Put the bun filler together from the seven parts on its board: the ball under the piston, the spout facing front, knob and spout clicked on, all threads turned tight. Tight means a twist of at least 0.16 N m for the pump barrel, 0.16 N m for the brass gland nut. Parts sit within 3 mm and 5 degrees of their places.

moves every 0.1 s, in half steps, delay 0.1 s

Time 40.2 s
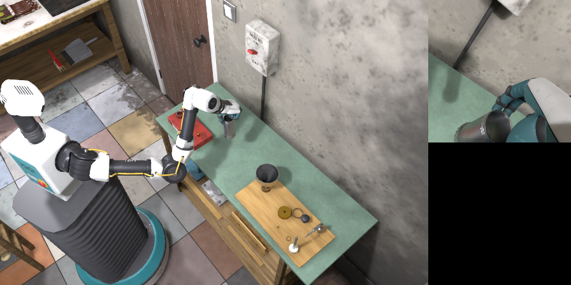C553 R491785493500600499580500560038t515520625i524574625m506573625r490543556l478541551e436796441

R424540576501466502500
R425546573501466502500
R424548572500466500500
R425550569500466500500
R425550569501468502500
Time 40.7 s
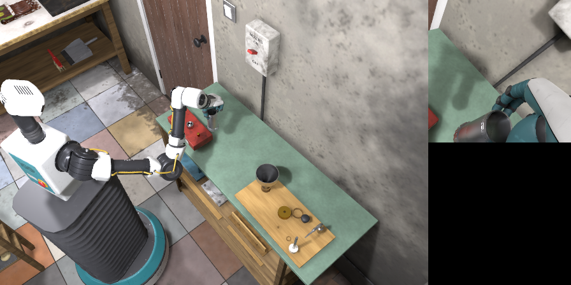C553 R473798512500600499558501581038t515520625i524574625m506573625r490543556l478541551e429808451

R425550569501468502500
R425552569500466500500
R425552569502466499500
R425552569503466501500
R425550569501468502500
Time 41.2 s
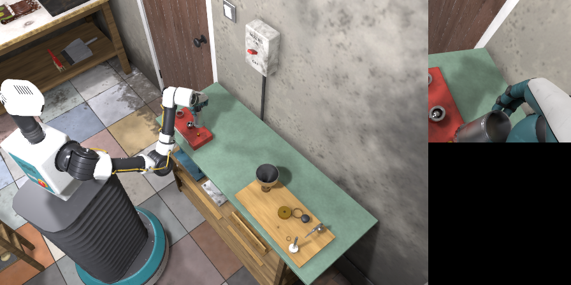C553 R455812530500600500533500595038t515520625i524574625m506573625r490543556l478541551e416819463

R429548564500470500500
R445546547500476500500
R467540527500486500500
R485522509
hold
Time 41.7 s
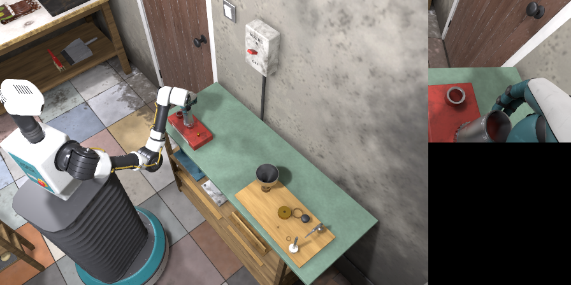C553 R442825543499600499513501599038t515520625i524574625m506573625r490543556l478541551e402826472

R497494499502500499500
hold
hold
R497498499
R499502498499500498500
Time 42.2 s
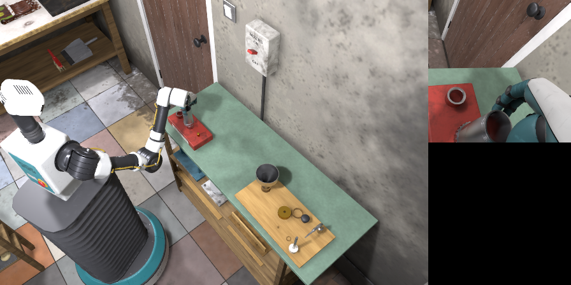C553 R442825543500600500513500599038t515520625i524574625m506573625r490543556l478541551e401827472

R499506498
R499506498499500498500
R497506499499500498500
R498506501
R497506499501500497500
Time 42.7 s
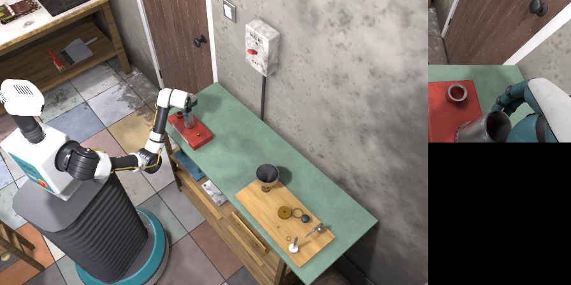C553 R442828543501600499513501599038t515520625i524574625m506573625r490543556l478541551e401828472

R499506498
R497506499
R497506499
R497506499
hold
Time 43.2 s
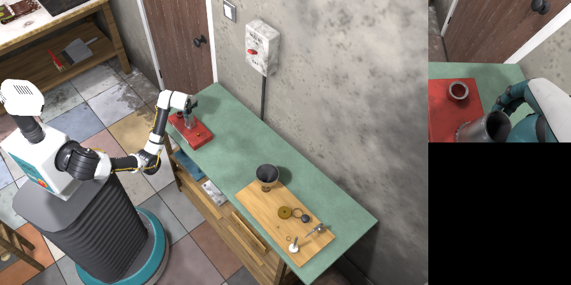C553 R442831543502600499513501599038t515520625i524574625m506573625r490543556l478541551e399829471

hold
R497498499500530500500
R497498499500560500500
R497500499500584500500
R497500499500594500500
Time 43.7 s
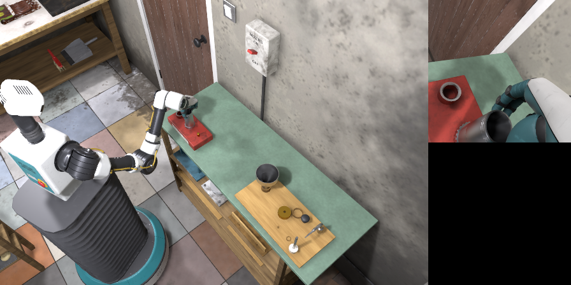C553 R442831543501600499538500593038t515520625i524573625m507573625r490543556l478541551e395831473

R497500499499598498500
R498500501499598498500
R498498501499590498500
R497498499500578500500
R497498499499550498500t504523494i498489498
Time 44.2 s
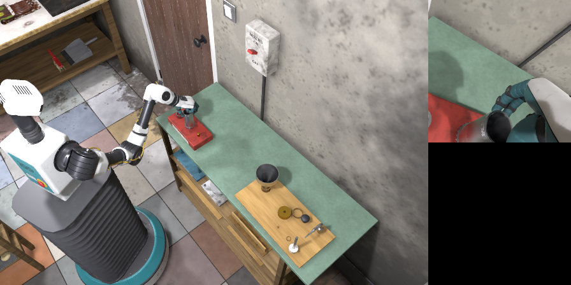C553 R442831543500600499593501537038t515520625i524573625m507573625r490543556l478541551e379829484

hold
hold
R499498498500500500500
hold
hold
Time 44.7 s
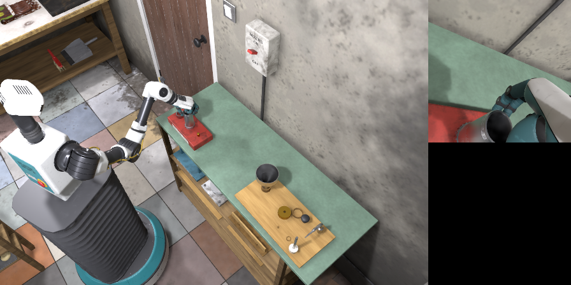C553 R442831542500600498598500522038t516520624i524573625m506573625r490543556l478541551e377828487

R497494499
hold
hold
R497496499
R497494499
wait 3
R497496499t501517497i499492499m500493498
Rt500505500i500498500m500498500
Rt500499500i500501500m500501500
Rt500497500i500503500m500503500
Rt500495500i500505500m500505500
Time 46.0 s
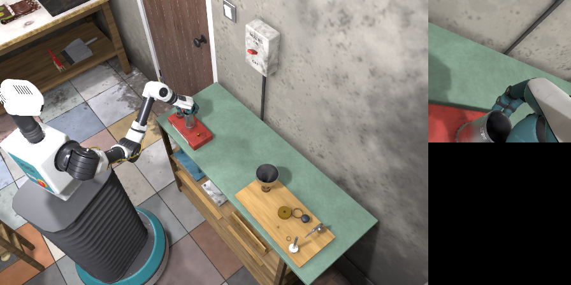C553 R442831542500600498598500522040t515518625i524574626m506574625r490543556l478541551e377827487

Rt500486499i500515499m500515499r500500503l500499504
Rt500489500i500511500m500512500r500499504l500499503
Rt500493500m500508500r500496505l501498506
Rr500498505l501499504
Rr500500504l500500503
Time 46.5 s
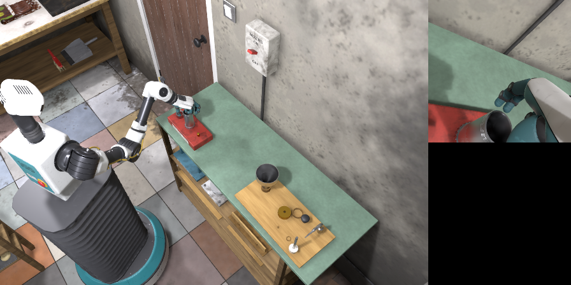C553 R442831543500600498598500522067t515506625i524588625m506588625r490542560l478540555e377827487

R497498499500498500500r500501503l500500502
R497498499500490500500r500500502
R500498500500480500500
R501498502502470499500r500499501l500500501
R501496502503464501500r500500501
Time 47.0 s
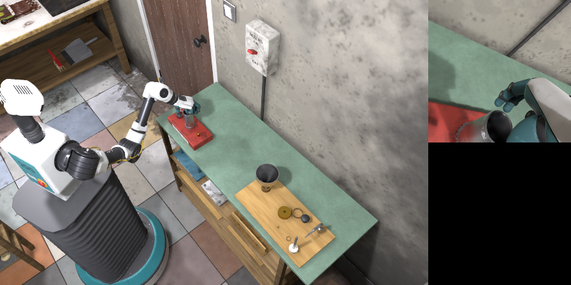C553 R442831543500600498596501529067t515506625i524587626m506588625r490541565l478539559e377828486

R498492501503460501500r500500501
R498492501502462499500
R498494501502468499500
R497494499500478500500
R497494499500488500500
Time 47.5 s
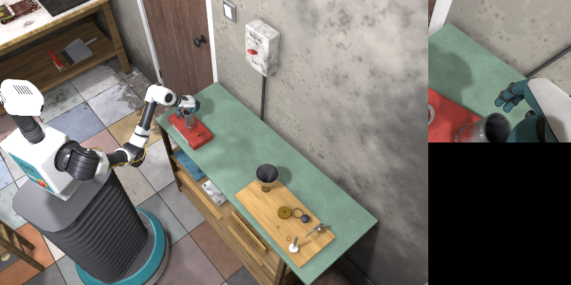C553 R443831543500600500582500557067t515506625i524587626m506588625r490540566l478539560e381830482

hold
hold
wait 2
R499498498
R502498499
hold
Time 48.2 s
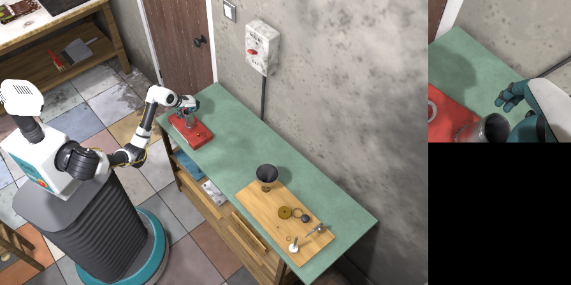C553 R443831543500600500579500561067t515506625i524587626m506588625r490540566l478539560e383830481

hold
hold
R504496526501500502500
R511496549
R518496552
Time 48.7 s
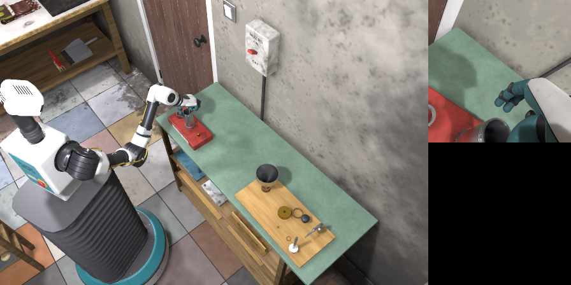C553 R444831546499600500579501561069t515504625i524587626m506588625r490540566l478539560e383830482

R519496540502500499500t501507500
R529496525t498511501
R537496511t495513500
R538496493t492512500
R535496481t490509500
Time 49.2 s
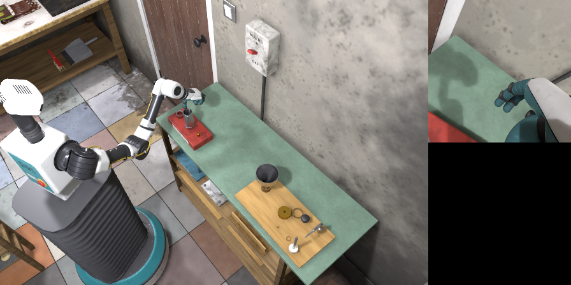C553 R450831555499600500579501561067t523506624i524587626m506588625r490540566l478539560e387823487

R527498467t487504500
R514500461t488498500
R495500461t491493499
R481500465t495490499
R468500475t499488500
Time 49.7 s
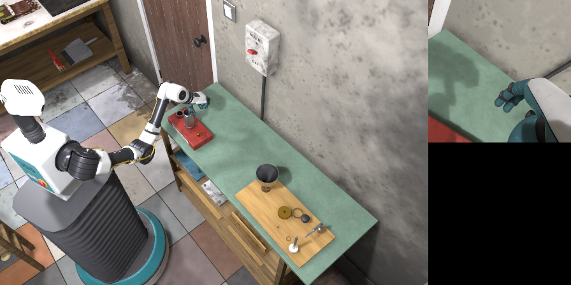C553 R455831547500600501579500561055t508517624i524587626m506588625r490540566l478539560e392825482

R463498485t503487500
R461498500t506489500
R463498513t509492501
R471498525t512497501
R481498535t515501502
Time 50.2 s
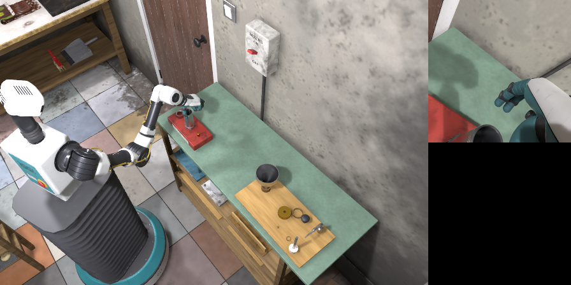C553 R447831546500600500579500562074t505499623i524587626m506588625r490540566l478539560e387828481

R498498539t514506501
R513498537t510510501
R526498524t503512501
R532498511t499511500
R535496495t497510500
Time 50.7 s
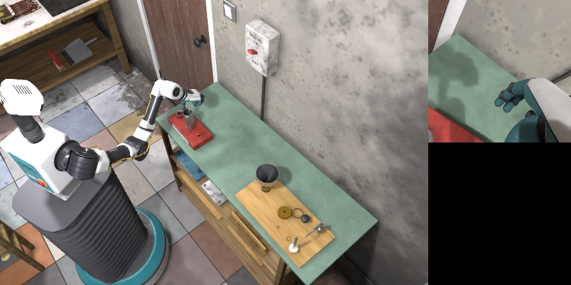C553 R449832554499600500579501561070t525502624i524587626m506588625r490540566l478539560e386824486

R531496481t495507500
R522498470t493503500
R512498462t491498501
R497500460t489493501
R483502461t487487500
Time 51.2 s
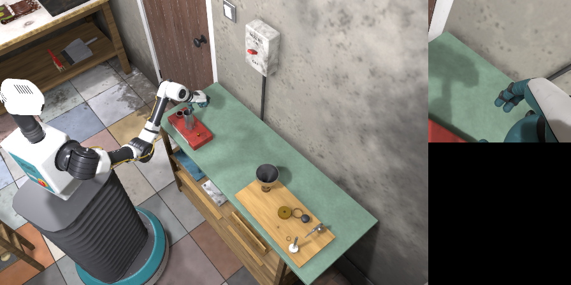C553 R455831550500600501579500561052t522521624i524587626m506588625r490540566l478539560e392824484

R468502470t490482500
R459502483t495479500
R456500501t501482500
R460500515t507488500
R472500526t510495500
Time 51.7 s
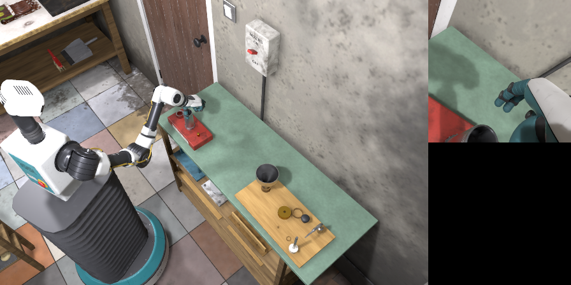C553 R449832545500600500579500562072t504500623i524587626m506588625r490540566l478539560e388829480

R485498533t511500501
R499498533t510505501
R512498532t507509501
R524498525t503512500
R533498513t498512500
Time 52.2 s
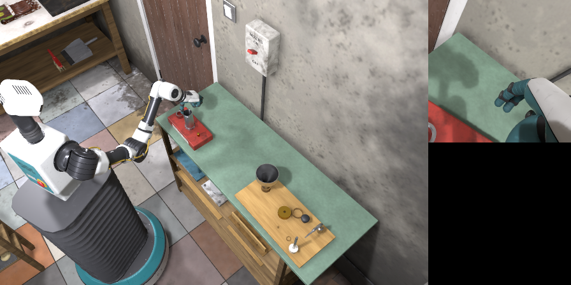C553 R447832553499600500579501561075t521497624i524587626m506588625r490540566l478539560e385826485

R536496497t495511500
R533496480t493508500
R525496468
R514498461t489499500
R497500460t487493500
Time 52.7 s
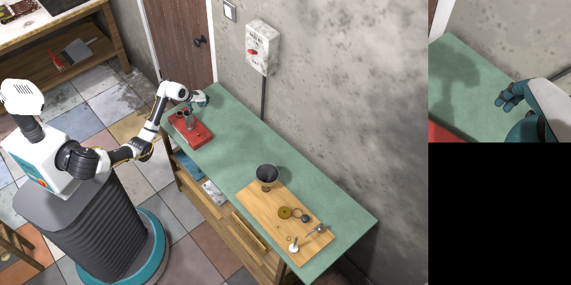C553 R455832551499600501579500561055t522517623i524587626m506588625r490540566l478539560e391824484

R482500462t489489501
R466502471t491484501
R459502483t497482501
R458502500t502483500
R459502509t505479500
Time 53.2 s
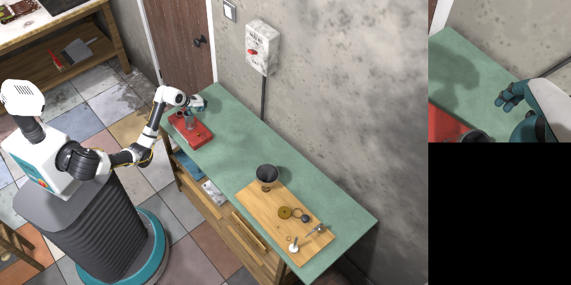C553 R451832545500600501579499561053t503519623i524587626m506588625r490540566l478539560e389828480

R466502509t509475500
Rt514473500
R479502503t521474500
Rt521491500
Rt509505501
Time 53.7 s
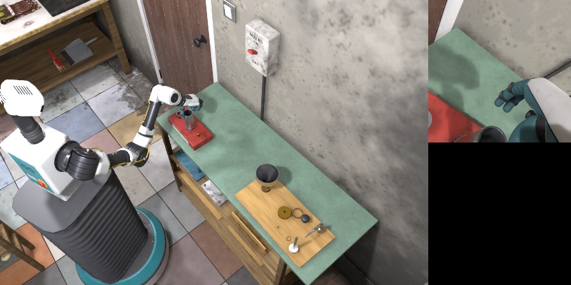C553 R446832547500600500578500562080t513492622i524587626m506588625r490540566l478539560e385829482

Rt501513502
Rt496513502
R502496496t495512501
R505498497t494513501
Rt494514500
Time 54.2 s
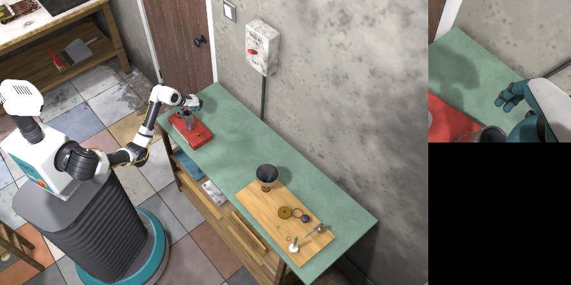C553 R446833546499600500579501561075t519497624i524587626m506588625r490540566l478539560e385829481

Rt493516500
Rt492518500
R506496499t492519500
Rt491520500
R501496495t495506501i499495500m500495500
R492496486t496504501
R481496481501498497500t497503500m500495500
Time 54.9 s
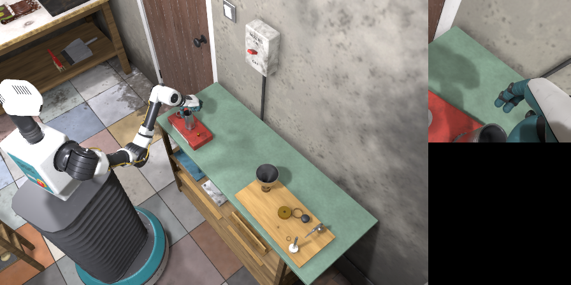C553 R446833545499600500579501561071t517500624i524585626m506585625r490540566l478539560e386829481

R476496479501494497500t499505500i500501500m500500499
R477496486500486500500t500512500i500497500m500497499r500500498l501500498
R486494492500476500500t501520499i500492499m500492498r500500497
R495496496500470500500t500505500i500499500m500499501r500500501l501500500
R499496498500468500500t500502500i500499500m500500501r500500502
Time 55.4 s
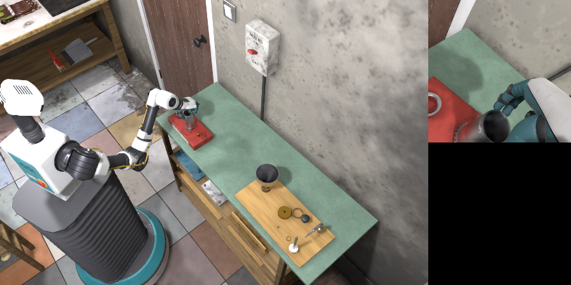C553 R443833542500600500571500570047t516516624i523578625m506578624r490540564l479539558e384832478

R497496499500472500500t499495500i500504500m500504501
R497496499500478500500l500500501
R497496499500486500500
Rt500499500
hold
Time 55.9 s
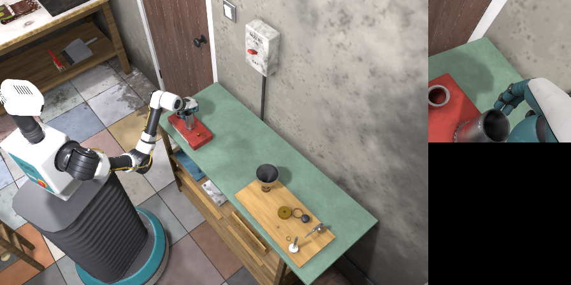C553 R443833542500600500556500583054t515512624i523582625m506582625r490540566l479539560e389833474

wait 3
R494496501
R492496502
R492496502
hold
hold
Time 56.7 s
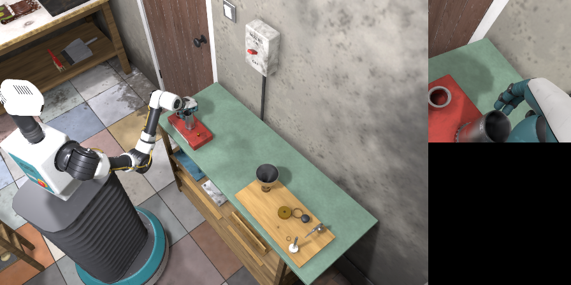C553 R442833542500600500557500582055t515512624i523582625m506582625r490540566l479539560e388833475

Rt500503500i500498500m500498500
Rt500505500i500495500m500495500
R497496499500502500500t500505500
R497496499500506500500t500505500i500495500m500495500
R497496499500522500500t500504500i500495500m500495500
R497496499500540500500t500504500m500495500
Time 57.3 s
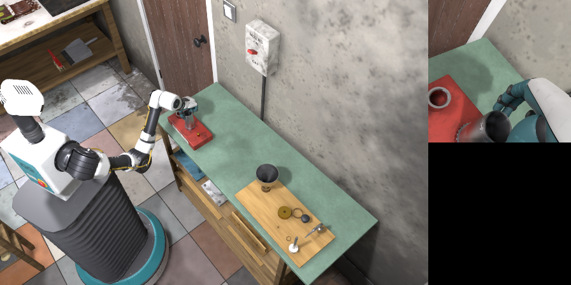C553 R442833542499600500559500581043t515518624i523576625m506576625r490540566l479539560e388832475

R496496500500550500500t500499500i500501500m500499500
R496496500499552498500t501507499i500498500m500497499r500500499l500500499
R496498498499552498500t502516497i499494499m499493498r500500497l500500497
R496498498500550500500t502522495i499489498m499490497
R497496499500550500500t503520496r500500497
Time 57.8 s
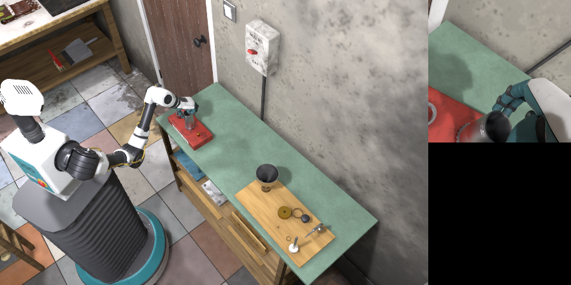C553 R442833543500600501587500548039t513520624i524575625m506575625r490540564l479539558e380831481

R499496498499552498500t506520496i498488498m500488497r500500497l501501498
R499496498499552498500i498489498l501501498
R497496499500550500500t510520496r500500497l501501498
R496496500500540500500t512521495r500500497l500500498
R496496500500488500500
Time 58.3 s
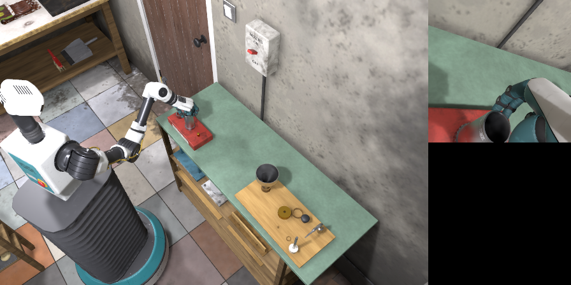C553 R442833542500600501600500505036t507522623i524573625m507572625r490540560l479540554e376827488

Rt515521496i498489498r500501497l500500498
R498496504
hold
Rt511521495m500493498r499501499l500501498
R497498502500500500500
hold
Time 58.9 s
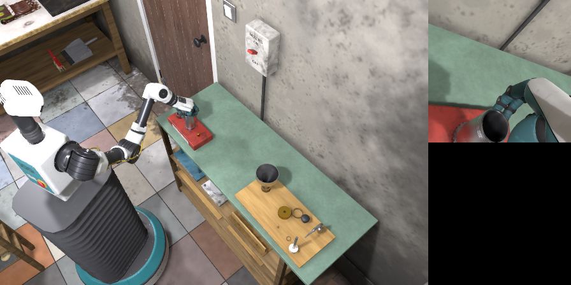C553 R442833541500600500599500516036t511521624i524574625m506571625r490542557l479541552e376828486

Rt512521495r500501499
hold
Rt509516496i498490498m500495498
R497496507t503505499i499497499m500498499
R495496508t500499500i500501500m500501500r500499501
R495496508t500497500i500503500m500503500
R494496506502498499500t501496500i500505500m500505500
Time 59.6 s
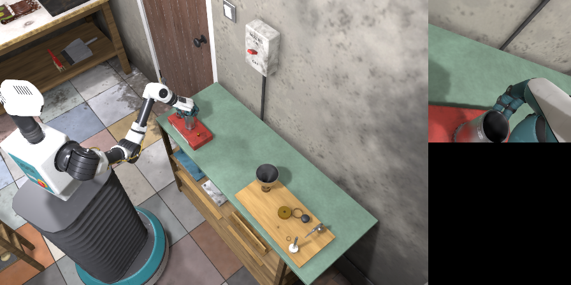C553 R442833542500600500599500516039t510519624i524575625m506572625r490542556l478541551e376828486

Rt504490500i500511500m500512500r500499504l501498502
Rt504491500i500507500m500512500l500498505
Rt503494500i500503500m500508500r500499507l500499504
Rt501499500m500501500l500499503
Rr500500504l500501503
